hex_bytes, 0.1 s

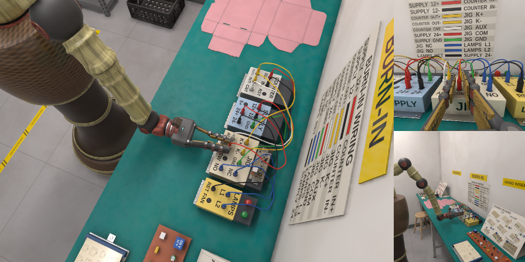R 59 817 294, 95 4 -30, -30 -2 -95, 19. Base. Camera 895, -4 92 39, 100 5 0

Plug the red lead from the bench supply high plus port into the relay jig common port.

80E7FD7CC800800800DB3800800800
